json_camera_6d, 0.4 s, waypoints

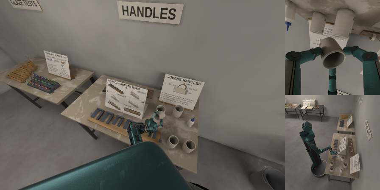R 119 172 795, 56 -37 74, -73 -64 24, 57, tips 0 -36 152, 33 19 152, -31 18 152. Base. Head 70 48. Camera 884, 0 -67 -74
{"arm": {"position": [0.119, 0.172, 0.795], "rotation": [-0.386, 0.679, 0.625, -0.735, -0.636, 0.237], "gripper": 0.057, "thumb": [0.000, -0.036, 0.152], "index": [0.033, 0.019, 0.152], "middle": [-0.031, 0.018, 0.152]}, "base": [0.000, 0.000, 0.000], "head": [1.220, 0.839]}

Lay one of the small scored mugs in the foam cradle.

{"arm": {"position": [0.108, 0.206, 0.791], "rotation": [-0.003, 0.882, 0.471, -0.876, -0.229, 0.424], "gripper": 0.042, "thumb": [0.000, -0.028, 0.149], "index": [0.014, 0.015, 0.147], "middle": [-0.013, 0.013, 0.147]}, "base": [0.000, 0.000, 0.000], "head": [1.219, 0.839]}
